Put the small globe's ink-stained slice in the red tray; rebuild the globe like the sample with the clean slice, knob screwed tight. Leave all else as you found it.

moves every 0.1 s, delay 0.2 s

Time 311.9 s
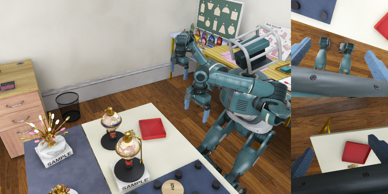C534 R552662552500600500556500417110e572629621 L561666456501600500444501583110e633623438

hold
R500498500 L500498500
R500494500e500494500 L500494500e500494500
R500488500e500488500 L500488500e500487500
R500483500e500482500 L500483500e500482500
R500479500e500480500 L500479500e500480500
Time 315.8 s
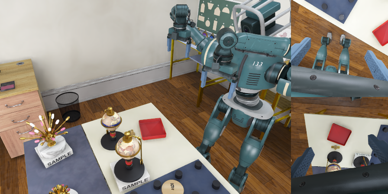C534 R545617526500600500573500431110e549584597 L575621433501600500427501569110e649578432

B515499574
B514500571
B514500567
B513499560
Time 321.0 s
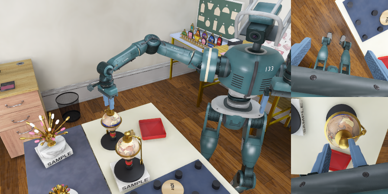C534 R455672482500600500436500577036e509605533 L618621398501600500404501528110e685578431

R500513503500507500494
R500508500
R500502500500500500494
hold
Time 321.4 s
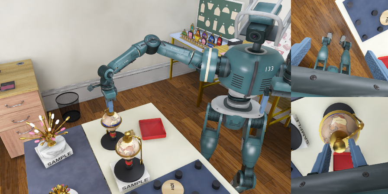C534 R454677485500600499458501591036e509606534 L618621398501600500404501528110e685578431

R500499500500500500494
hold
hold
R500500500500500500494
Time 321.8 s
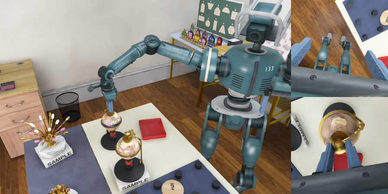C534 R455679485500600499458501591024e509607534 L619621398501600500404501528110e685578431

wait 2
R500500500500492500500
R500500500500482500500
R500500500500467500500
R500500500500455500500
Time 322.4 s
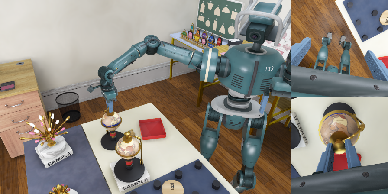C534 R455679485500600499451501587023e509607534 L619621398501600500404501528110e685578431

R500500500500450500500
R500500500500449500500
R500500500500449500500
R500500500500448500500
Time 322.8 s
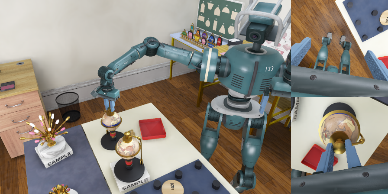C534 R455679485500600499407500538023e508610536 L618621398501600500404501528110e685578431

R500500500500448500500
R500500500500448500500
R500500500500449500500
R500500500500449500500
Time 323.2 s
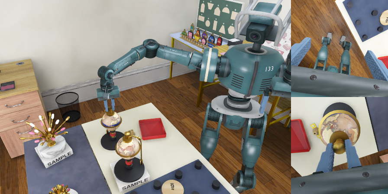C534 R454678485500600499408500461023e508613537 L618621398501600500404501528110e685578431

R500500500500448500500
R500500500500449500500
R501500500500449500500
R501500500500448500500
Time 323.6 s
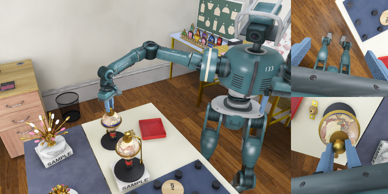C534 R454678485500600499462499407023e508616538 L618621398501600500404501528110e685578431

R501500500500448500500
R501500500500452500500
R501500500500470500500
R501500500500490500500
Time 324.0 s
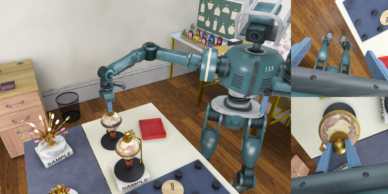C534 R454678485500600499538499407023e507618538 L618621398501600500404501528110e685578431

hold
R500500500500500500500
hold
hold
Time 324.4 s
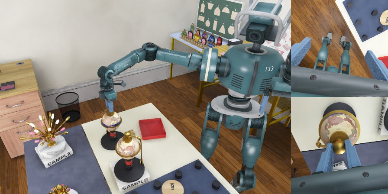C534 R454678485500600499554499416023e507618538 L618621398501600500404501528110e685578431

R501500500500500500510
R501500500500500500507
R500500500
hold
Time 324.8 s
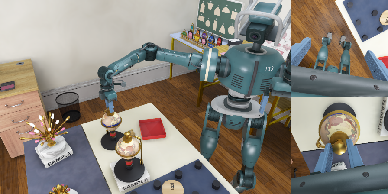C534 R455678485500600499554499416029e507618538 L618621398501600500404501528110e685578431

R500500500500504500500
R500500500500523500500
R500500500500543500500
R500500500500553500500
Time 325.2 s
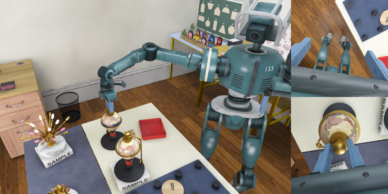C534 R455678485500600499552499414030e507618538 L618621398501600500404501528110e685578431

R500500500500554500500
R500500500500554500500
R500500500500554500500
R500500500500554500500
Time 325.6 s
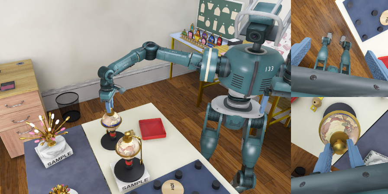C534 R455679485500600500472500404030e507617538 L618621398501600500404501528110e685578431

R500500500500554500500
R500499500500554500500
R499500500500554500500
R500500500500554500500
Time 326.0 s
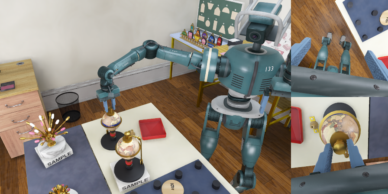C534 R455679485500600500411500455030e508614537 L618621398501600500404501528110e685578431

R500500500500554500500
R500500500500554501500e502488496
R500500500500554500500
R500499500500553500500
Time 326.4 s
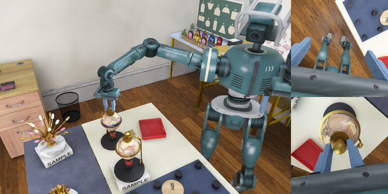C534 R455679485500600499407501536030e508611536 L618621398501600500404501528110e685578431

R500500500500554500500
R500500500500554500500
R500500500500554500500
R499500500500554500500
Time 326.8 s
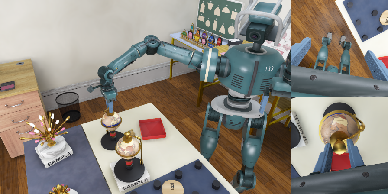C534 R455678485500600499453501588030e509607534 L618621398501600500404501528110e685578431

R500500500500554500500
R500499500500553500500
R500500500500554500500
R500500500500554500500
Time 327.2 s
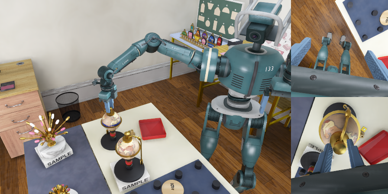C534 R455679485500600499542500591030e510603531 L618621398501600500404501528110e685578431

R500500500500554500500
R500500500500553500500
R500500500500554500500
R500499500500554500500
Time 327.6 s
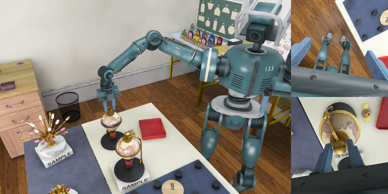C534 R454679485500600499595500530030e511598527 L619621398501600500404501528110e685578431

R500500500500550500500
R500500500500531500500
R500500500500510500500
hold
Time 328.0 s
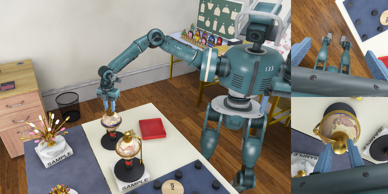C534 R454679485500600500590500457030e513594522 L619621398501600500404501528110e685578431

R500500500500500500494
hold
R500500500500500500494
R500500500
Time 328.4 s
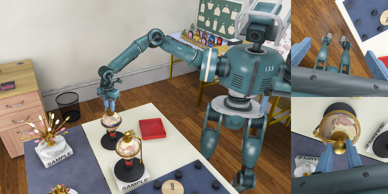C534 R455678485500600499588500453024e513593521 L619621398501600500404501528110e685578431

R500500500500496500500
R500500500500477500494
R500500500500457500500
R500500500500447500500
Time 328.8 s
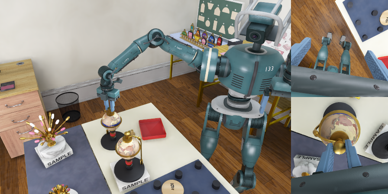C534 R455678485500600499592500460023e513594521 L619621398501600500404501528110e685578431

R500500500500446500500
R500500500500447500500
R500500500500447500500
R500500500500446500500
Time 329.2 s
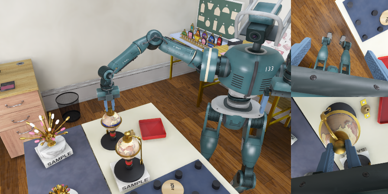C534 R455678485500600499593500536023e512597526 L618621398501600500404501528110e685578431

R500500500500446500500
R500500500500446500500
R500500500501446500500
R500500500501446500500
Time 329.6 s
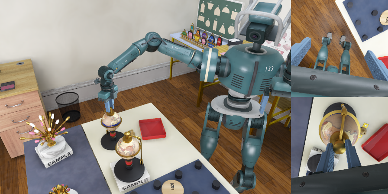C534 R455678485500600499537501593023e510602531 L618621398501600500404501528110e685578431

R500500500500446500500
R500500500500446500500
R500500500500446500500
R500500500500446500500
